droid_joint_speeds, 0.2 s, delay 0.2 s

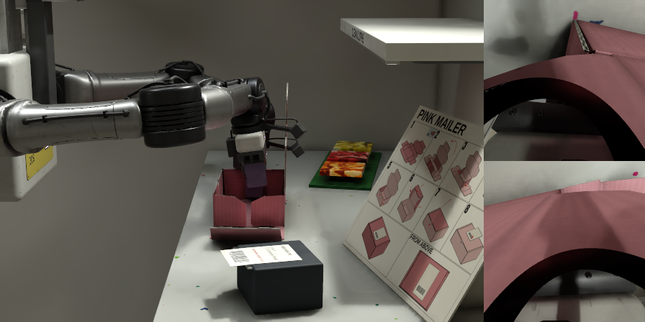R joints 97 21 -95 97 89 -85 79, 535 -32 101, 14 0 -99, -6 -100 0, 0. L joints 90 39 -97 101 89 -83 59, 531 179 23, 0 0 -100, -5 -100 0, 9. Torso joints 285. Base. Camera 528 -1614 502, -1 97 -22, 100 1 0

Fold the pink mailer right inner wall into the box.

[-0.06, 0.54, 0.07, 0.22, 0.16, -0.07, -0.32, 1.00, 0.00, 0.00, 0.00, 0.00, 0.00, 0.00, 0.00, 0.91, 0.000, 0.000, 0.000, 0.00]
